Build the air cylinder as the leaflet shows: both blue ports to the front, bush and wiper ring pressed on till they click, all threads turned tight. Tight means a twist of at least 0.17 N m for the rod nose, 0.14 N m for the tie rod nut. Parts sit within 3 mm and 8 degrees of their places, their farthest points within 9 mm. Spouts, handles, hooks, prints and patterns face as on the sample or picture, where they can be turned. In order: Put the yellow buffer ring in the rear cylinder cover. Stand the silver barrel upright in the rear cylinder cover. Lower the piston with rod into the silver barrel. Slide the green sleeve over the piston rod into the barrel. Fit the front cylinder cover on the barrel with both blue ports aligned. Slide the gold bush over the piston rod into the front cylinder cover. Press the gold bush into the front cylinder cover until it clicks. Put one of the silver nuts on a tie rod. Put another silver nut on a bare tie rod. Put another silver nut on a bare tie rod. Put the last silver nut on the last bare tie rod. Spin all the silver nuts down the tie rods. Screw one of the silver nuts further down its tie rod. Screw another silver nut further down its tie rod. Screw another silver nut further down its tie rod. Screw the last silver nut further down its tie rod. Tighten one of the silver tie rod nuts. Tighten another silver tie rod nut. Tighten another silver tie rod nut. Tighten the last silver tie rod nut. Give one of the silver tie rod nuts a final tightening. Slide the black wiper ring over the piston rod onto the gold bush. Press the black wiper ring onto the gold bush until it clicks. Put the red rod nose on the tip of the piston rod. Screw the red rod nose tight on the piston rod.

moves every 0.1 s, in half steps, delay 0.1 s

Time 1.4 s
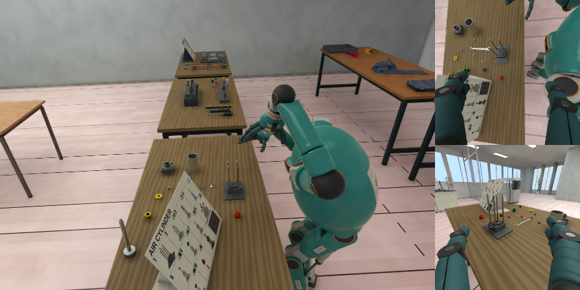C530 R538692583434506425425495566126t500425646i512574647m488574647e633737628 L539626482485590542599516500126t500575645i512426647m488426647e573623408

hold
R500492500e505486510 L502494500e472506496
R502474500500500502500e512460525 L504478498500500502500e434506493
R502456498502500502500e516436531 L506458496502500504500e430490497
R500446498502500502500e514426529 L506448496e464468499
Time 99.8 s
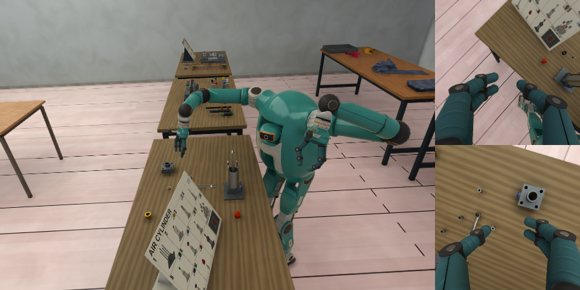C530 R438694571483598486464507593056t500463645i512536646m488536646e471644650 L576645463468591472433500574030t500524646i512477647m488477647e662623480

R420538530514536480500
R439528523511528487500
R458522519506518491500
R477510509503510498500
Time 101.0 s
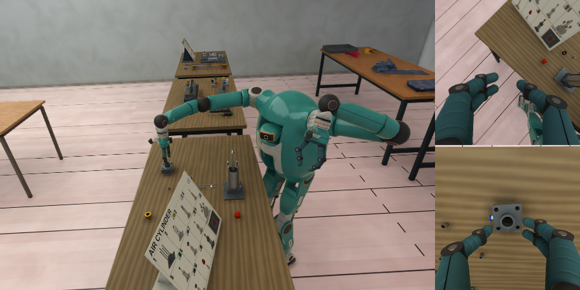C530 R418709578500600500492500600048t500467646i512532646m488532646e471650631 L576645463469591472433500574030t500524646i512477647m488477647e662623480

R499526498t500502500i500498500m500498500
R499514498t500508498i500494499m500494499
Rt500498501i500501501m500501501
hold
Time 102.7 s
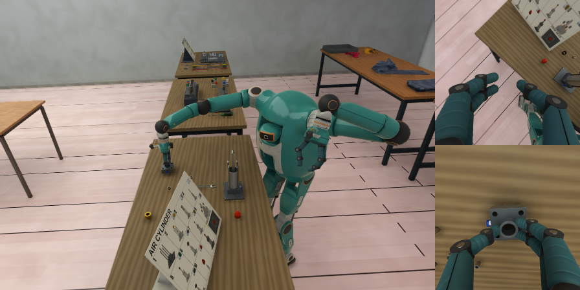C530 R418716578500600499491501600022t500480645i512520646m488519646e471653631 L576645463469591472433500574030t500524646i512477647m488477647e662623480

R500478500500498500500
R500458500500496500500
R507446496501492502500
R521444492500488500500
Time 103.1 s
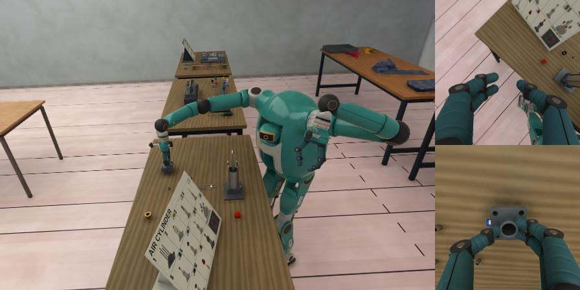C530 R418712578500600499490501599022t500481644i512520646m488519646e471651631 L576645463468591472433500574030t500524646i512477647m488477647e662623480

R541444482500486500500
R558444477500482500500
R571446471502468499500
R573446470503454501500
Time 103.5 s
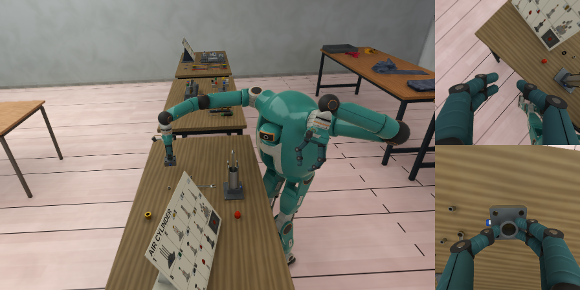C530 R426701574499600500478500598022t500481644i512520646m488519646e470646635 L576645463468591472433500574030t500524646i512477647m488477647e662623480

R578446467502450499500
R583446467502454499500
R584448466502458499500
R583446467500462500500
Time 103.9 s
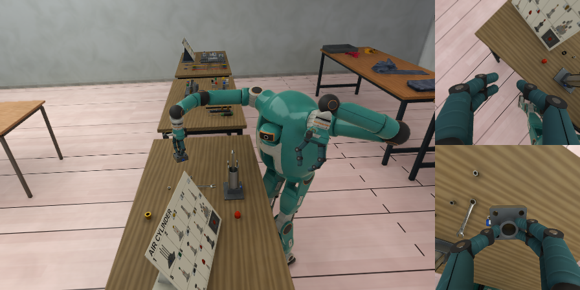C530 R445688567498600501443498582022t500481644i512520646m488519646e471640636 L576645463469591472433500574030t500524646i512477647m488477647e662623480

R583446467500464500500
R584446466502464499500e504462476
R584448466502464499500e509452472
R584446466502462499500e511456468
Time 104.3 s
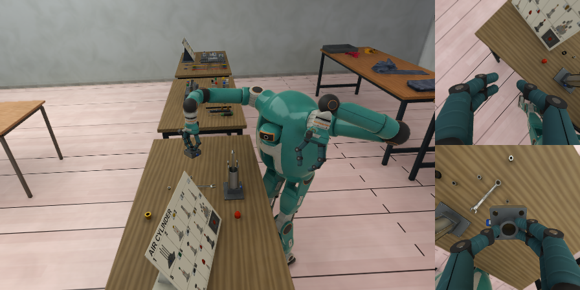C530 R461678560498600501424498566022t500481644i512520646m488519646e471635633 L576645463469591472433500574030t500524646i512477647m488477647e661624479

R583444467500462500500e516448465
R583450467502464499500e517452462
R583446467501464502500e522448459
R584448466501464502500e525446457
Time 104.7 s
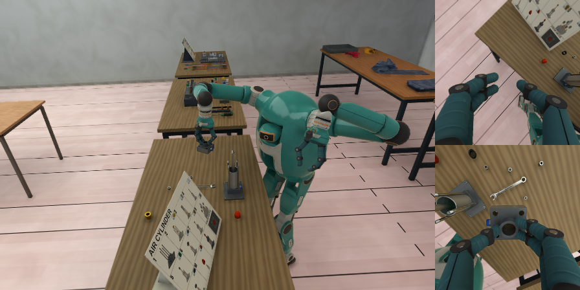C530 R480667553497600501409497542022t500481644i512520646m488519646e474624625 L576645463469591472433500574030t500524646i512477647m488477647e661624479

R583444464500464500500e529452455
R580448466502464499500e533454454
R578448467502464499500e538448458
R570454472502470499500e535460460
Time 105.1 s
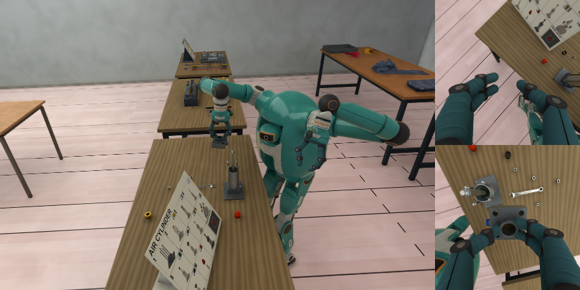C530 R500655544496600500401496511022t500481644i512520646m488519646e483610613 L576645463468591472433500574030t500524646i512477647m488477647e662624479

R553466480500478500500e525478468
R534474487500484500500e518486480
R515486493e508494490
Re502498496
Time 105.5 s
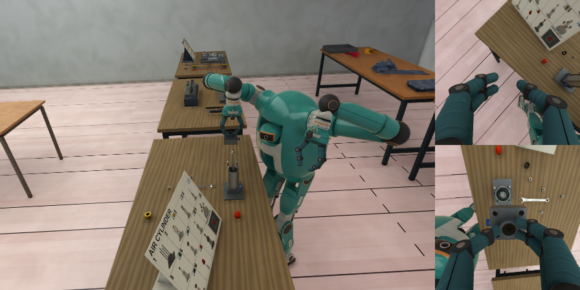C530 R510649540496600500400496496022t500481644i512520646m488519646e487607608 L576645463468591472433500574030t500524646i512477647m488477647e662623480

hold
hold
R502498485500498500500
R503498466499496498500
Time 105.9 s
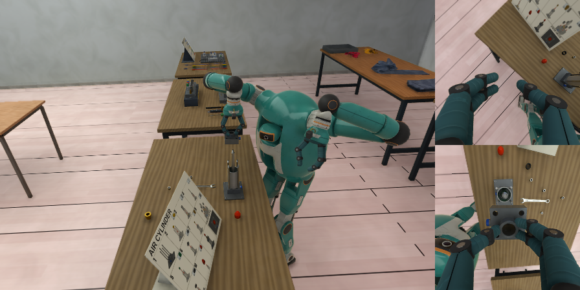C530 R511648540496600500400496495022t500481644i512520646m488519646e487607608 L576645463468591472433500574030t500524646i512477647m488477647e662624479

R503496451499496498500
R504500449499496498500
R505514462
R504528479497498499500
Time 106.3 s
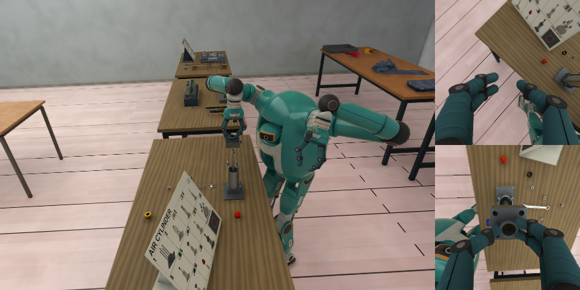C530 R511649531498600500400498492022t500481644i512520646m488519646e491608600 L576645463469591472433500574030t500524646i512477647m488477647e661624479

R500536493
R500534500
R501518502
hold
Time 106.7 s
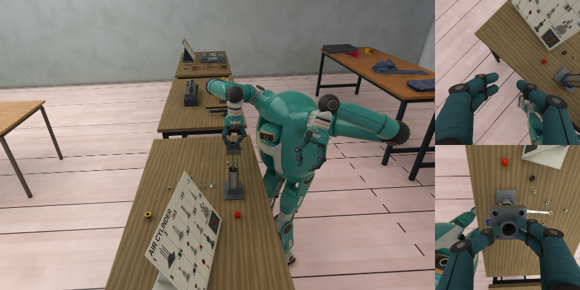C530 R512657528498600499400498491022t500481644i512520646m488519646e490613598 L576645463469591472433500574030t500524646i512477647m488477647e661624479

hold
R500496500
R500500500
R501510502
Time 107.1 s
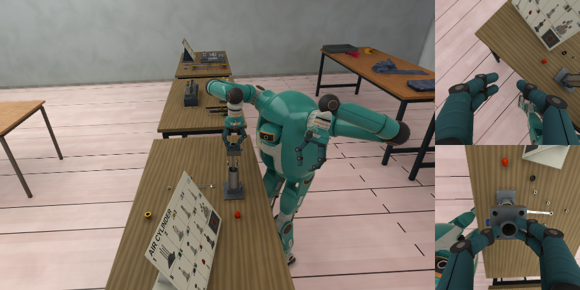C530 R512657528498600499400498492022t500481644i512520646m488519646e490613598 L576645463468591472433500574030t500524646i512477647m488477647e662624479

R502524503502500499500
R500540504
R500552504
R500546504
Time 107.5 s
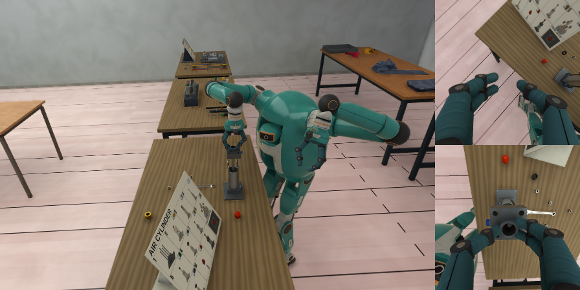C530 R512663528499600500400499492022t500481644i512520646m488519646e488616598 L576645463468591472433500574030t500524646i512477647m488477647e662624479

R501534502
R501516502
hold
hold
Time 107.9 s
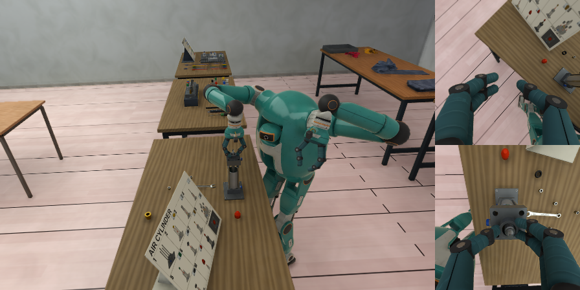C530 R512672529498600500400498492022t500481644i512520646m488519646e486620599 L576645463469591472433500574030t500524646i512477647m488477647e661624479

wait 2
R502498499
R502502499
R500506500
R500508500
